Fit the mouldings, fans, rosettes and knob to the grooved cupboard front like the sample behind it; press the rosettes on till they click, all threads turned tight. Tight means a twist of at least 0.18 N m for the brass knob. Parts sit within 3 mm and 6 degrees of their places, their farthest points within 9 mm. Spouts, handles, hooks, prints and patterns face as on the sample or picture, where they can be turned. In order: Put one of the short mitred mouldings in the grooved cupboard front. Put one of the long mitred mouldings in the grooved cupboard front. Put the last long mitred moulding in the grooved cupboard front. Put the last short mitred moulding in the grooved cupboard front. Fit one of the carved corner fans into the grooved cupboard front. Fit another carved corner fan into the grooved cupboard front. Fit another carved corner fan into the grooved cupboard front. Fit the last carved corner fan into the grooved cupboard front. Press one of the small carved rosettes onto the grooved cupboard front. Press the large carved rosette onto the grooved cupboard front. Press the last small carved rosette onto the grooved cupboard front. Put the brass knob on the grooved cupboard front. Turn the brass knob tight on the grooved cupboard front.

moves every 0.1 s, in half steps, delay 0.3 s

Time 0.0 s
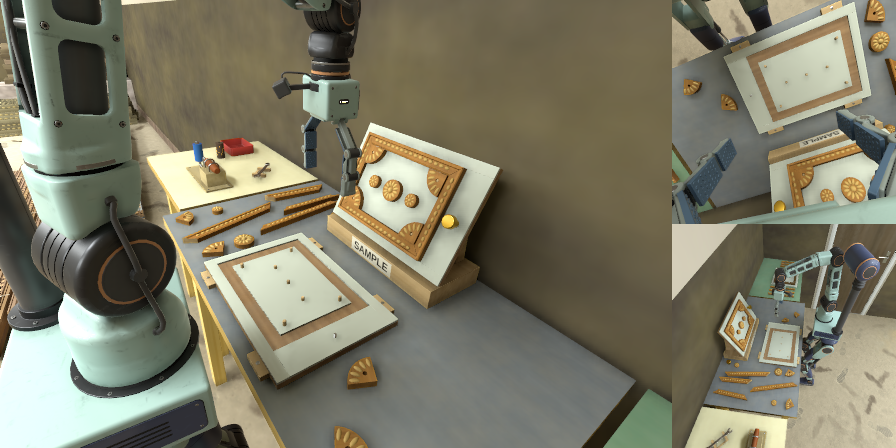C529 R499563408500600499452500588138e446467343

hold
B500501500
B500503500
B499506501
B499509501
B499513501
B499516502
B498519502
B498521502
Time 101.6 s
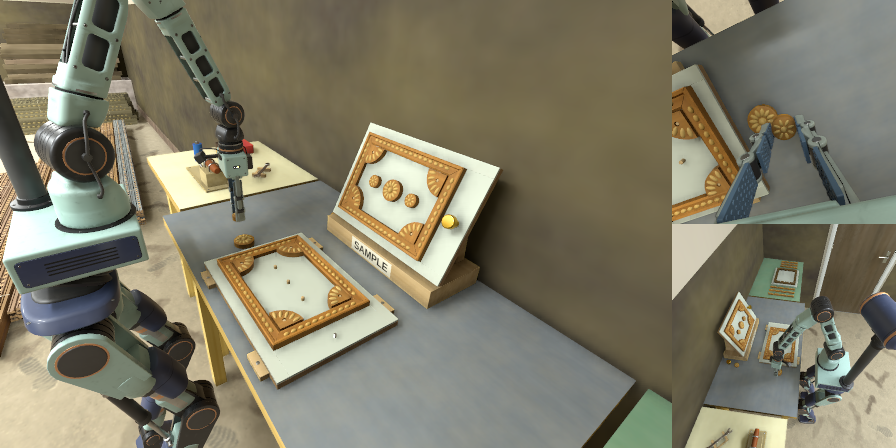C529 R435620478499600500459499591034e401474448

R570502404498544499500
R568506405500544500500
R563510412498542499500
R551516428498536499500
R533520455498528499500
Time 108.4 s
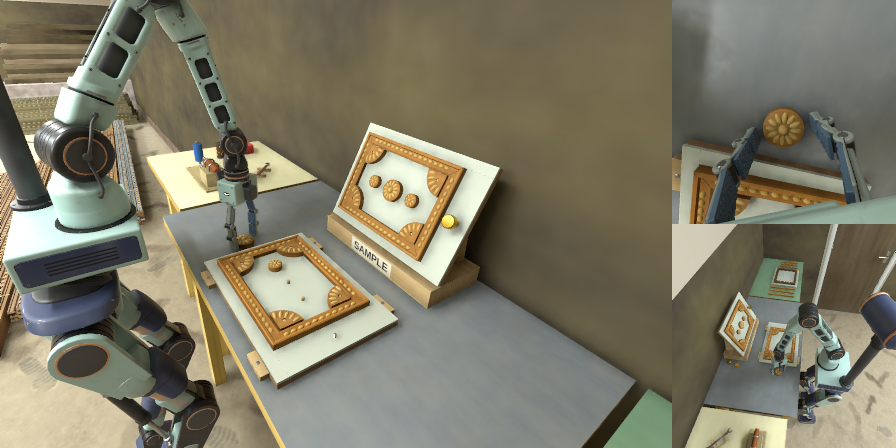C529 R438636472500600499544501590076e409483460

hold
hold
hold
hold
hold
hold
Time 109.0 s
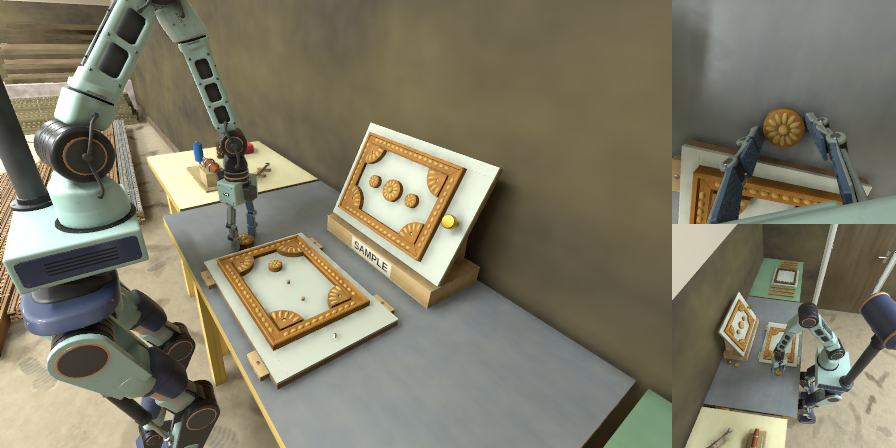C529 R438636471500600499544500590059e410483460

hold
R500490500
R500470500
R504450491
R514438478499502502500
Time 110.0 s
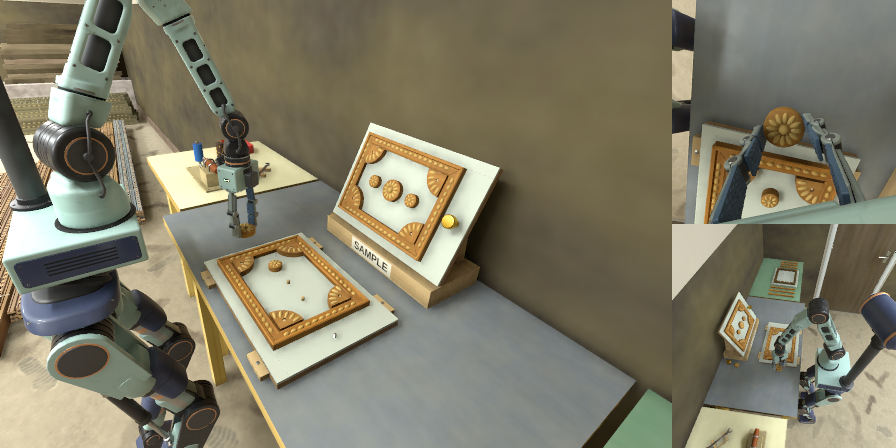C529 R441623467500600500546500589057e402476451

R570500404498508499500
R570502404498508499500
R570506406498508499500
R563510416498508499500
R549516432498506499500
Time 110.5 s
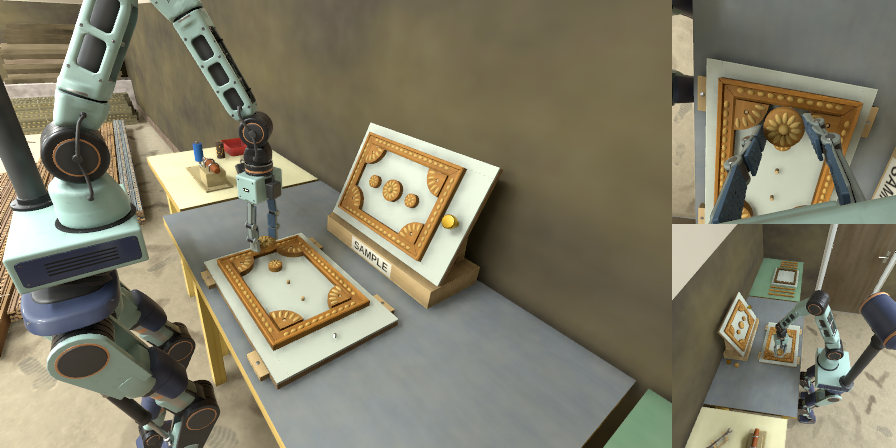C529 R460620442499600500552500585057e412476441

R533522455498504499500
R515522480498504499500
R503516497
R501508503
hold
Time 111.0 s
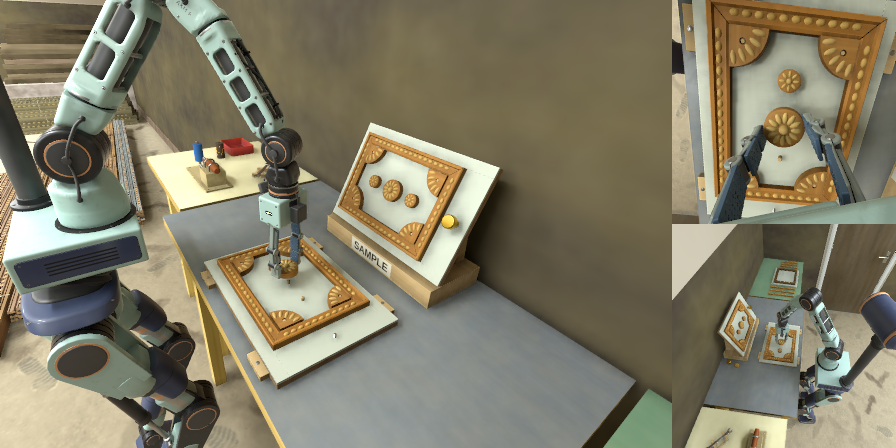C529 R475624422499600500557501582057e425482434

R500500500
hold
R500504500
R500512500
R500518500
R503516499
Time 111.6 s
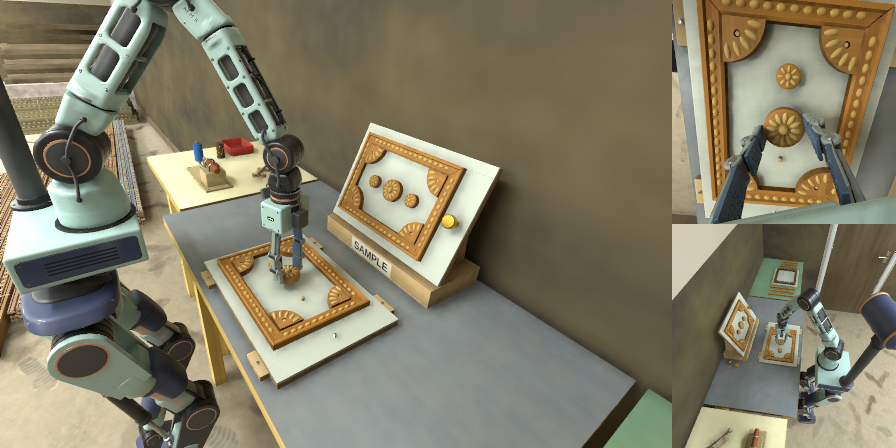C529 R476626422499600499558501581057e427484435

R503512499
R500508500
R500506500
hold
hold
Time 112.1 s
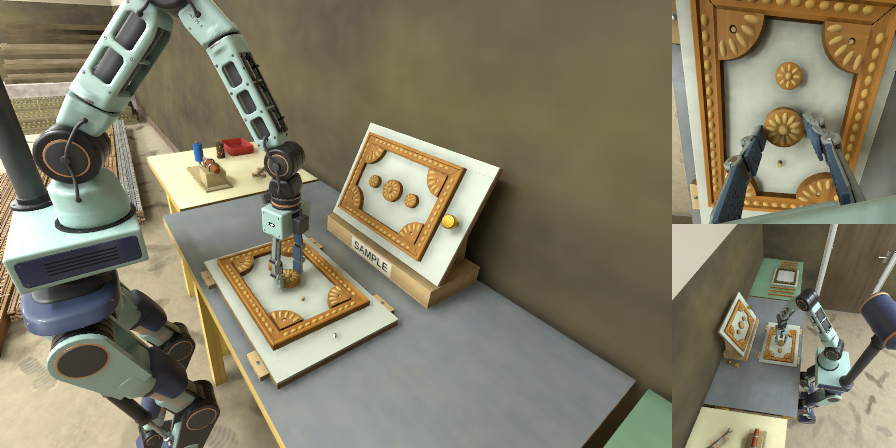C529 R476630421499600499558501581057e430486435

hold
R499506502497500497500
R499512502495500496500
R500514500
R500518500
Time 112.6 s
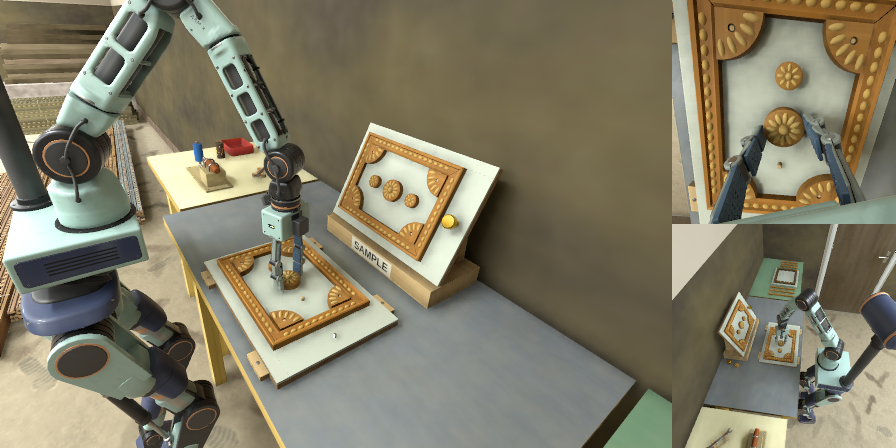C529 R476631421499600499558501581057e430486434

hold
hold
R500510500
R500506500
R500504500
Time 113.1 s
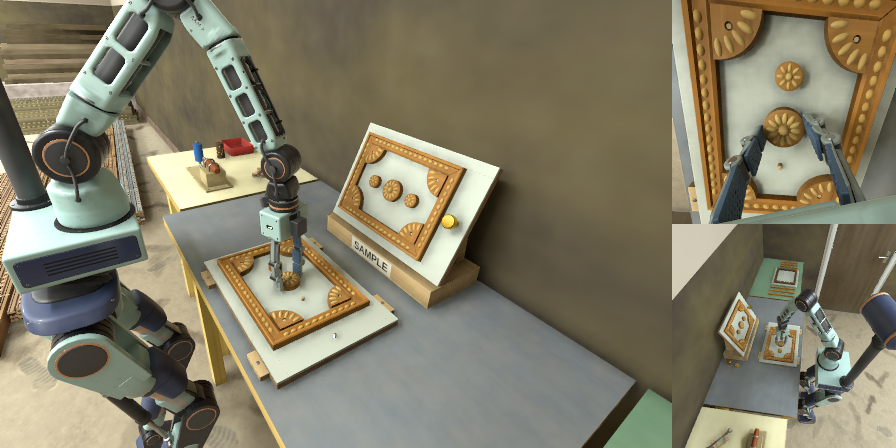C529 R475632421501600497559501581057e430486436

hold
hold
R500500500500500500500
hold
hold
hold
R500500500500500500513
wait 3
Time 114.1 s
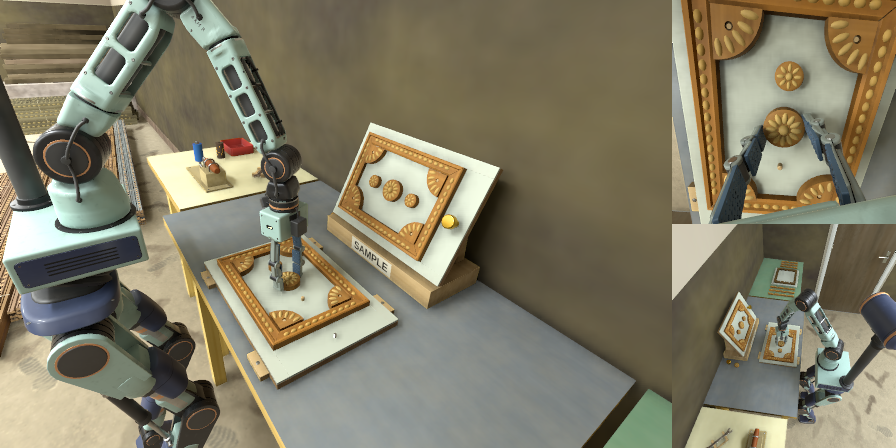C529 R475632421501600497558501581057e430486436

R500494500
R500476500
R499462513
R498458540498502499500
R499462572
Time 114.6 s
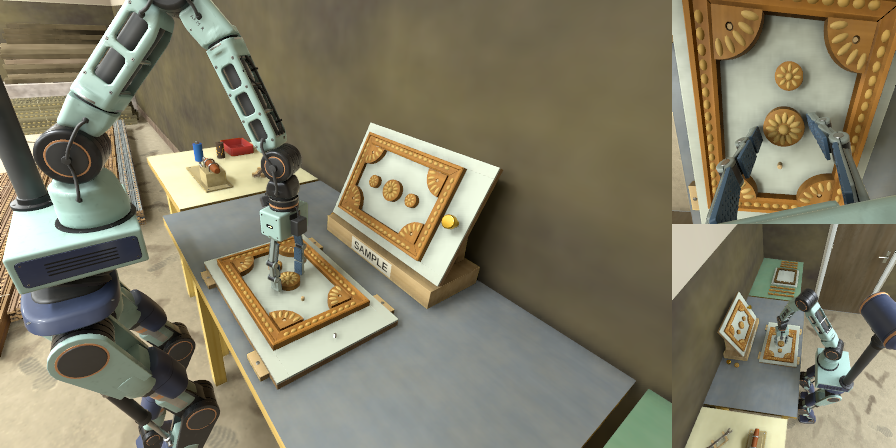C529 R475630421501600497558501581070e429486436

R498474600497502497500
R497490612497502497500
R496498618497502497500
R497500621497502497500
R498502619498504495500
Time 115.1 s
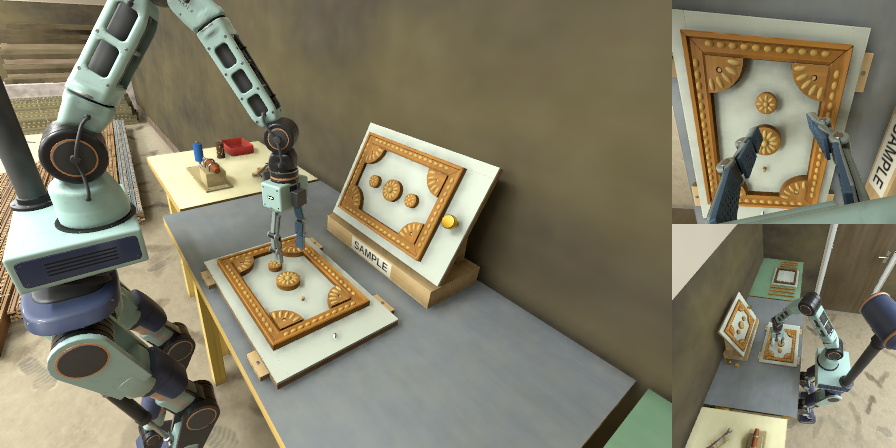C529 R475621439503600496560502580070e419481444

R500502620498504495500
R502502621498502495500
R511500619498502495500
R525500612498502495500
R542502608498502495500
